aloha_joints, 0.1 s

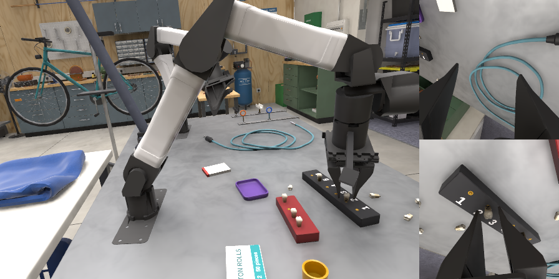R joints -4 33 78 65 77 -78, 480 -334 41, 8 23 -97, -96 28 -1, 24. L joints 43 -22 124 49 83 52, 219 78 135, 27 -42 -87, -6 89 -45, 75. Camera 257 -786 326, -7 94 -32, 100 4 -9
[0.748, -0.377, 2.162, 0.847, 1.451, 0.902, 1.00, -0.075, 0.583, 1.364, 1.132, 1.336, -1.359, 0.31]

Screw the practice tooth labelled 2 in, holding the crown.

[0.748, -0.377, 2.162, 0.847, 1.451, 0.902, 1.00, -0.076, 0.610, 1.323, 1.225, 1.331, -1.683, 0.31]
